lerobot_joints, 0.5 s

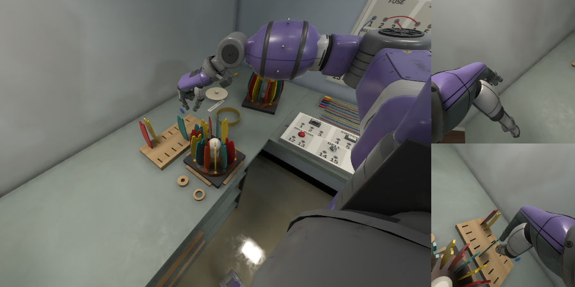R joints 100 75 -87 106 92 -42 -12, 506 -281 221, 12 3 -99, 77 63 12, 2, tips 15 34 125, 16 60 126, 7 43 70, -10 41 65. L joints 100 65 -46 119 76 -100 45, 448 270 412, 0 0 -100, -100 0 0, 96, tips 15 12 123, 21 -106 124, 4 -106 125, -13 -107 122. Torso joints 489. Base. Head -41 49. Camera 113 -51 558, 49 -42 -76, -65 -76 0
{"right_j1.pos": 99.9, "right_j2.pos": 75.1, "right_j3.pos": -87.2, "right_j4.pos": 105.8, "right_j5.pos": 91.9, "right_j6.pos": -42.0, "right_j7.pos": -12.2, "right_grip.pos": 2, "right_thumb_x.pos": 14.8, "right_thumb_y.pos": 34.3, "right_thumb_z.pos": 124.5, "right_index_x.pos": 15.5, "right_index_y.pos": 59.7, "right_index_z.pos": 125.6, "right_middle_x.pos": 6.7, "right_middle_y.pos": 42.6, "right_middle_z.pos": 70.3, "right_ring_x.pos": -9.9, "right_ring_y.pos": 40.9, "right_ring_z.pos": 64.6, "left_j1.pos": 100.2, "left_j2.pos": 65.4, "left_j3.pos": -45.7, "left_j4.pos": 118.7, "left_j5.pos": 75.8, "left_j6.pos": -99.8, "left_j7.pos": 45.1, "left_grip.pos": 100, "left_thumb_x.pos": 15.1, "left_thumb_y.pos": 12.0, "left_thumb_z.pos": 123.1, "left_index_x.pos": 21.1, "left_index_y.pos": -105.7, "left_index_z.pos": 124.2, "left_middle_x.pos": 4.0, "left_middle_y.pos": -106.2, "left_middle_z.pos": 125.3, "left_ring_x.pos": -12.5, "left_ring_y.pos": -106.9, "left_ring_z.pos": 121.5, "t1.pos": 489.5, "forward.pos": 0.0, "left.pos": 0.0, "turn_left.pos": 0.0, "pan.pos": -40.7, "tilt.pos": 49.4}

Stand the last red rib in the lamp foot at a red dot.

{"right_j1.pos": 98.4, "right_j2.pos": 46.8, "right_j3.pos": -80.6, "right_j4.pos": 71.6, "right_j5.pos": 117.2, "right_j6.pos": -58.7, "right_j7.pos": -62.6, "right_grip.pos": 2, "right_thumb_x.pos": 14.8, "right_thumb_y.pos": 33.6, "right_thumb_z.pos": 124.3, "right_index_x.pos": 15.3, "right_index_y.pos": 59.7, "right_index_z.pos": 125.6, "right_middle_x.pos": 5.8, "right_middle_y.pos": 42.8, "right_middle_z.pos": 73.0, "right_ring_x.pos": -9.9, "right_ring_y.pos": 40.6, "right_ring_z.pos": 65.4, "left_j1.pos": 100.4, "left_j2.pos": 65.4, "left_j3.pos": -45.6, "left_j4.pos": 118.7, "left_j5.pos": 75.9, "left_j6.pos": -99.9, "left_j7.pos": 45.0, "left_grip.pos": 100, "left_thumb_x.pos": 15.1, "left_thumb_y.pos": 12.0, "left_thumb_z.pos": 123.1, "left_index_x.pos": 21.1, "left_index_y.pos": -105.7, "left_index_z.pos": 124.2, "left_middle_x.pos": 4.0, "left_middle_y.pos": -106.2, "left_middle_z.pos": 125.3, "left_ring_x.pos": -12.5, "left_ring_y.pos": -106.9, "left_ring_z.pos": 121.5, "t1.pos": 488.7, "forward.pos": -0.1, "left.pos": -0.2, "turn_left.pos": 0.0, "pan.pos": -40.7, "tilt.pos": 49.4}
